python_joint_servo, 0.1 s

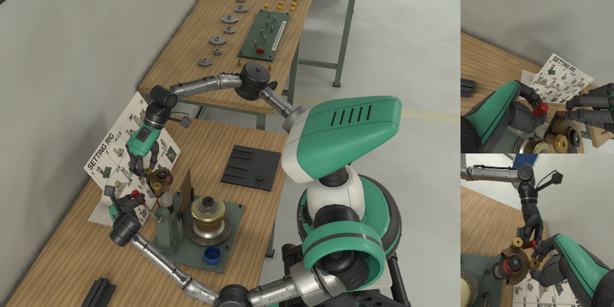R joints 127 44 -97 86 112 -66 -8, 583 -116 310, -1 -1 -100, 63 77 -1, 18, tips 14 31 124, 24 63 125, 6 64 125, -10 40 60, -21 39 55. L joints 71 12 -28 73 77 -80 64, 611 -48 262, -40 -87 -29, -83 21 51, 16, tips 15 -31 124, 23 -62 125, 6 -62 125, -10 -43 56, -22 -42 51. Torso joints 181. Base. Camera 337 922 1321, 0 -74 -67, -100 -1 1
right.servo_j([2.218, 0.764, -1.685, 1.505, 1.962, -1.156, -0.138])
right.gripper.move(0.018)
right.move_thumb(0.014, 0.031, 0.124)
right.move_index(0.024, 0.063, 0.125)
right.move_middle(0.006, 0.064, 0.125)
right.move_ring(-0.010, 0.040, 0.060)
right.move_little(-0.021, 0.039, 0.055)
left.servo_j([1.238, 0.207, -0.497, 1.278, 1.352, -1.400, 1.122])
left.gripper.move(0.016)
left.move_thumb(0.015, -0.031, 0.124)
left.move_index(0.023, -0.062, 0.125)
left.move_middle(0.006, -0.062, 0.125)
left.move_ring(-0.010, -0.043, 0.056)
left.move_little(-0.022, -0.042, 0.051)
torso.move(0.181)
base.move(0.000, 0.000, 0.000)

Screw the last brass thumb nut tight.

right.servo_j([2.376, 0.746, -1.843, 1.666, 1.680, -1.131, 0.570])
right.gripper.move(0.003)
right.move_thumb(0.016, 0.044, 0.120)
right.move_index(0.023, 0.057, 0.123)
right.move_middle(0.006, 0.059, 0.123)
right.move_ring(-0.010, 0.041, 0.057)
right.move_little(-0.021, 0.040, 0.053)
left.servo_j([1.237, 0.207, -0.497, 1.275, 1.351, -1.400, 1.120])
left.gripper.move(0.001)
left.move_thumb(0.017, -0.054, 0.116)
left.move_index(0.022, -0.052, 0.122)
left.move_middle(0.005, -0.054, 0.120)
left.move_ring(-0.010, -0.042, 0.057)
